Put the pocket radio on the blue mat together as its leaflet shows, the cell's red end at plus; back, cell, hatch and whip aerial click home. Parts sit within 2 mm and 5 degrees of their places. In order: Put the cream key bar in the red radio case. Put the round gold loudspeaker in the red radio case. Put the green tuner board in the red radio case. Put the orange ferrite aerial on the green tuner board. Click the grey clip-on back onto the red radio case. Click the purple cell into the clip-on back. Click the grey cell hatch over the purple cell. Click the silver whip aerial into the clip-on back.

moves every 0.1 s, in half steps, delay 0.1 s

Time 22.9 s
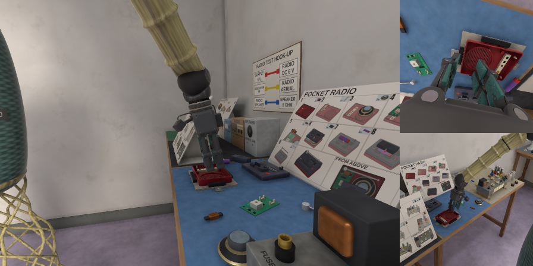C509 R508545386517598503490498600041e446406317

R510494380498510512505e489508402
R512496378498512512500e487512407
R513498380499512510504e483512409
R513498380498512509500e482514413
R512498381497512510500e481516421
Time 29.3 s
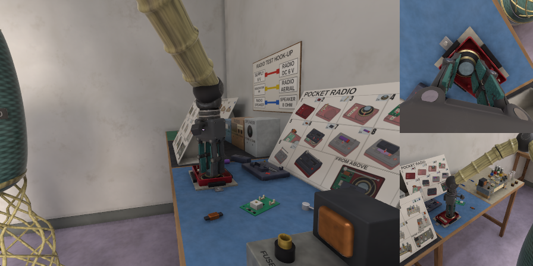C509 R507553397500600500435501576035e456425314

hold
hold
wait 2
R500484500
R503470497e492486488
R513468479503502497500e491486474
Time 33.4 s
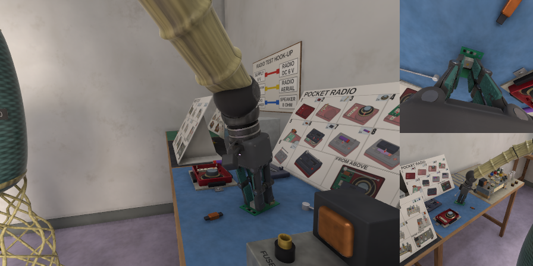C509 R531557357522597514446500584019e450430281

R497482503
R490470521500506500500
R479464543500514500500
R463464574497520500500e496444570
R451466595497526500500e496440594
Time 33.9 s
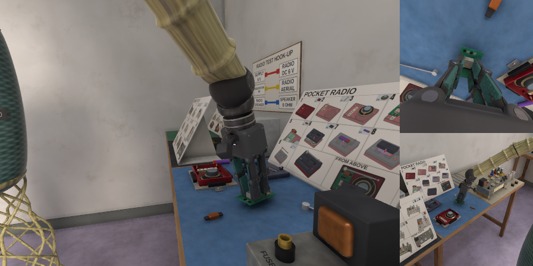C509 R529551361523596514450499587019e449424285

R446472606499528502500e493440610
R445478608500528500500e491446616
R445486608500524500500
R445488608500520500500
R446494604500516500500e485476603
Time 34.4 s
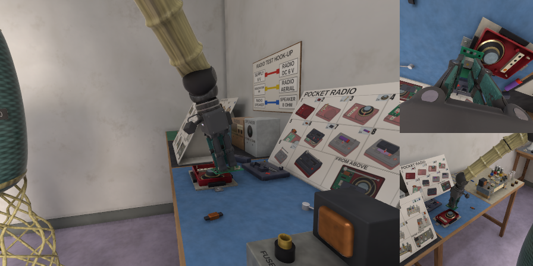C509 R514545389525597506473501596019e447408315

R451500595502510501500
R462510573502504501500
R477516546
R489516522
R498514506
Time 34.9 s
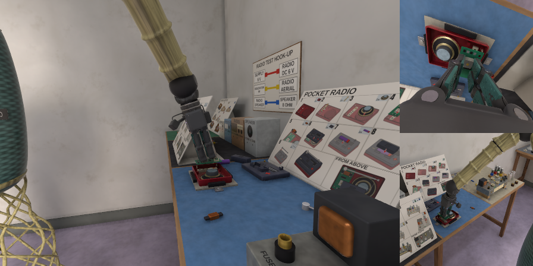C509 R503546412526597504482501598019e444405337

R500510500
hold
hold
R498500499
hold
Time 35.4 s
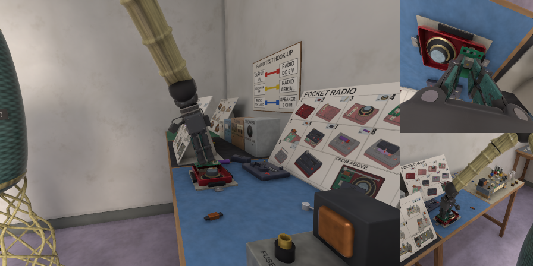C509 R503548413525597504482500598019e445406339

R500500500
hold
hold
R500510500501502498500
R500520500e505510510
R499520502
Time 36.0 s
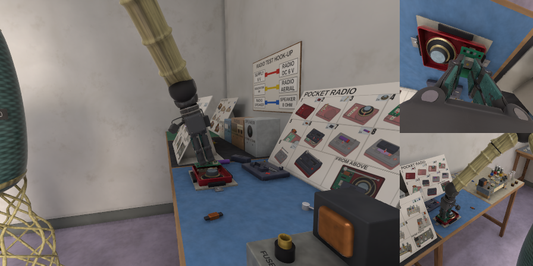C509 R503549412526596505482500598019e445406340

R500516500
R500508500
hold
hold
hold
R500500500500500500510
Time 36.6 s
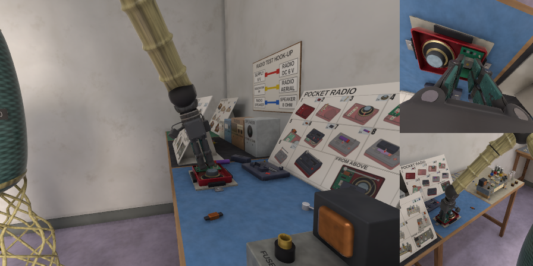C509 R503552412526596505482500598019e446408341

R500500500500500500508
hold
hold
hold
hold
R500482500
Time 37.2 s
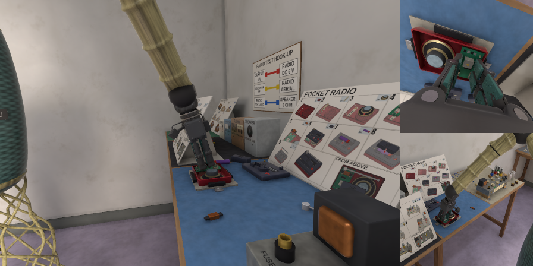C509 R503552412526596505482500598027e446408341

R501466496
R501468474499498502500
R504478449498494506500e506498431
R510488414497492510500e515510397
R512494387495490515503e515516378
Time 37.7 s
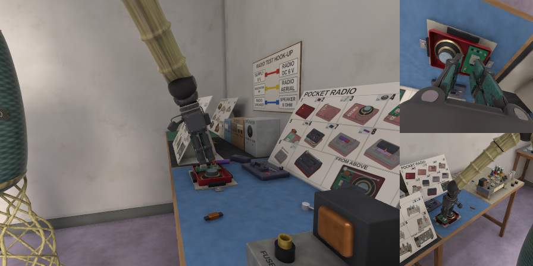C509 R503546407524597504480501598027e445405333

R512500378495488515503e510520374
R512502378494488513500e505526380
R513506377494488513500e498530385
R512508378495488515500e494532393
R512510384495488515500e492532404
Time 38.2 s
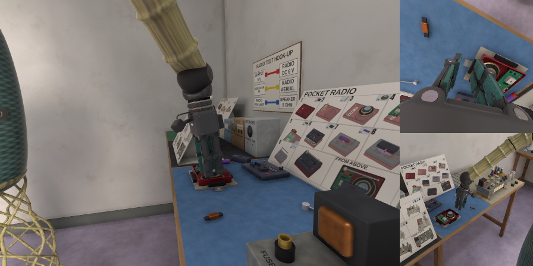C509 R506546374512599502469502595030e446411299

R512512397497490513500e492530420
R507514424497492510500e496526444
R504514449496494507500
R502516476
R501514493
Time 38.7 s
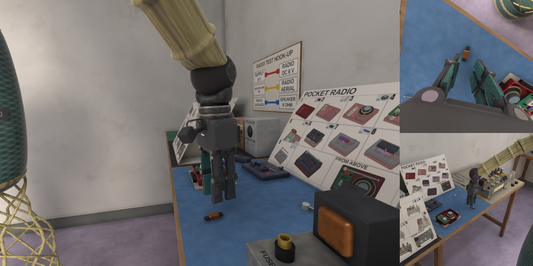C509 R508549350500600500461500592030e444418279

R500508500
R500504500
hold
hold
hold
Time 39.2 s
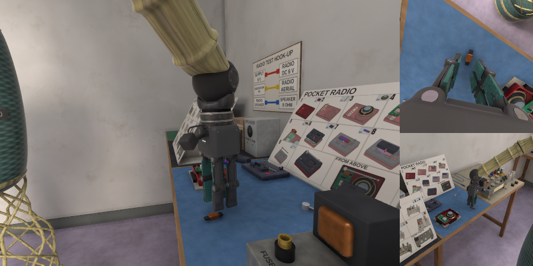C509 R508552348500600500461500592030e445420279

hold
R500516503
R500532506500502500500
R500534506
R499524502e507516501
R497512500
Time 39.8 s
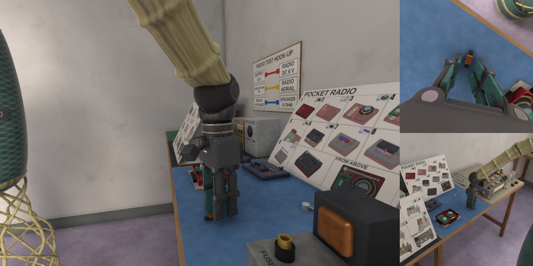C509 R509558349500600500462500592030e447422282

hold
hold
R500498503500500500470
R500500500
hold
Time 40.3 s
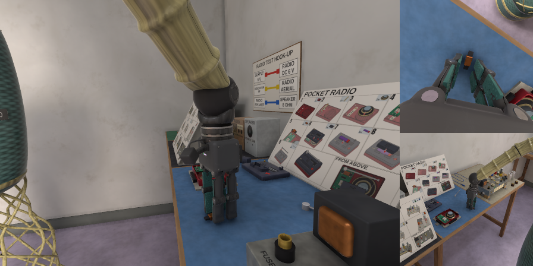C509 R508559349500600500462500592022e447423281

hold
hold
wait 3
R500492500
R500482503500502500500
R500472518500514500500
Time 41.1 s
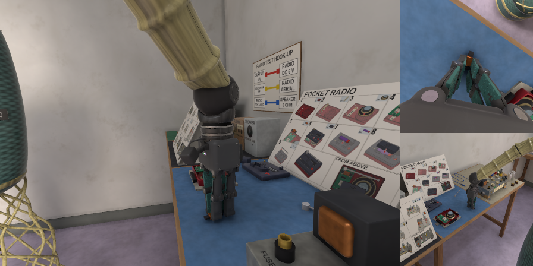C509 R509558349500600500462500592012e447423281

R500468537500528500500
R502468559500546500500e503470552
R502472575500560500500e507470572
R502478581500566500500e507470587
R504480582500568500500e504474590
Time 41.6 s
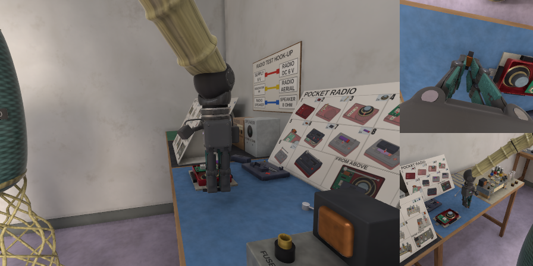C509 R509550363500600500501500600012e447416293

R504482585500570500500e502476593
R504486585500570500500e499480597
R502490584500568500500e496482597
R502490584501568498500e493484597
R502492584501568498500e492490596
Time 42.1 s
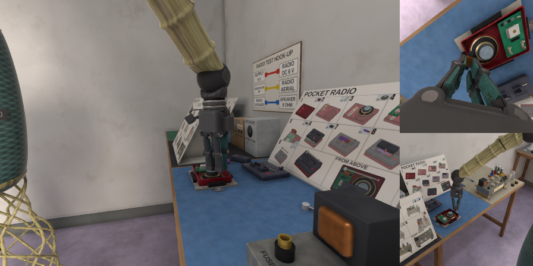C509 R510546386500600499563501578012e448410319

R502496584500568500500e489496596
R502500578500566500500e489500590
R503504571501560498500e488504582
R501510554501544498500e492508564
R500514534500528500500e498510543
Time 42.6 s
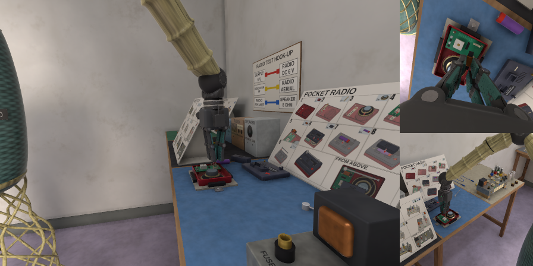C509 R511546408500600499596500528012e445409345

R501516517500514500500e502510523
R500516506e503510508
R498510499501500498500
hold
hold
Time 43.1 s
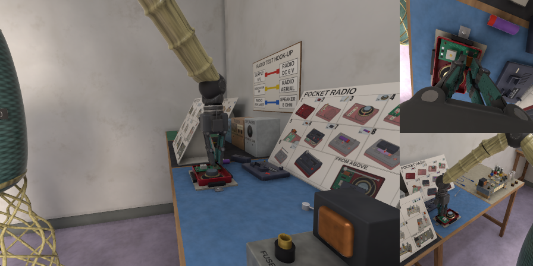C509 R511550411500600499598500518012e445411351

R500500500
hold
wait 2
R500510500500502500500
R502520501
R502520501502502501500
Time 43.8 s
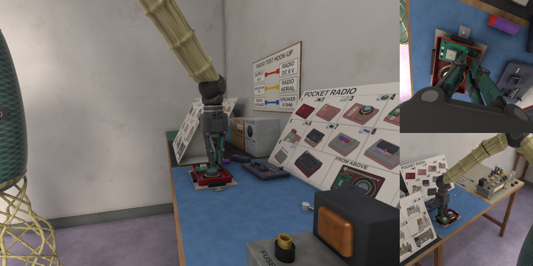C509 R511550411500600499598500518012e446412352

R500516500
hold
hold
hold
hold
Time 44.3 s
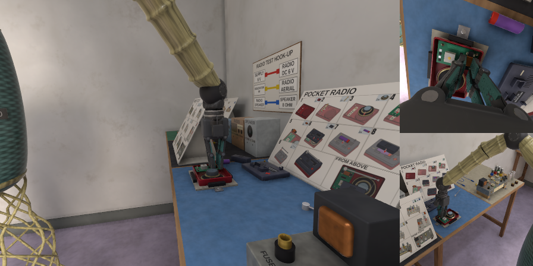C509 R512553411500600500599500517012e447414352

hold
hold
hold
hold
R499500502500500500510
R499500502500500500504
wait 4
R500484500
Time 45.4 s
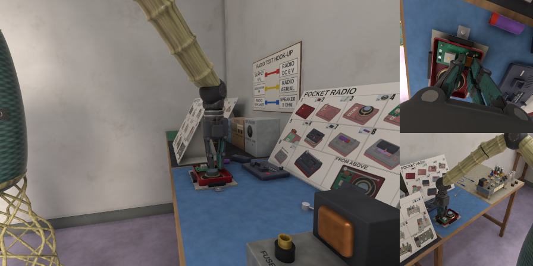C509 R511553411500600500599500517017e447414352

R504470498498500499507
R523468498498498499500
R549476498500496500513e514518480
R585482496502496501500e529544478
R606486493502494501507e538564490
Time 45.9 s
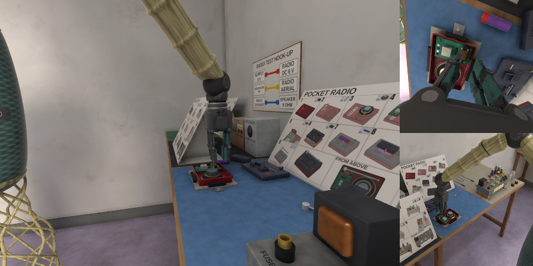C509 R517547411500600500598500518034e447413350

R606490496500492500500e535572499
R596496498498494499500e531574503
R577502500500496497500
R551508499
R524512500500498497500
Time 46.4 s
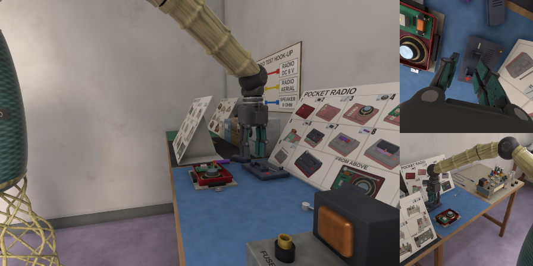C509 R544545409499600500597501524041e456432349

R507514501
R502510501
R500504500500500500500
hold
hold
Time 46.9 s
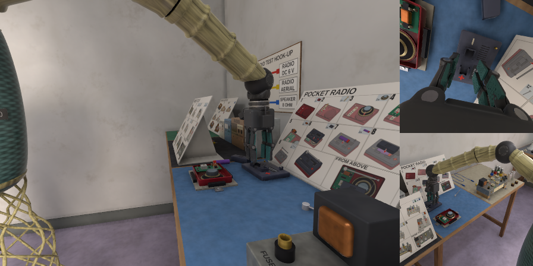C509 R547548409500600500597500525041e457436350

hold
R499516502
R499532502
R499534502
R499524502
R499510502
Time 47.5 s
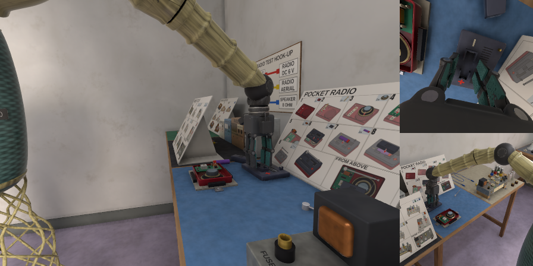C509 R547553409500600500597500525041e458440351

R500502500
R500500500500500500460
hold
hold
hold
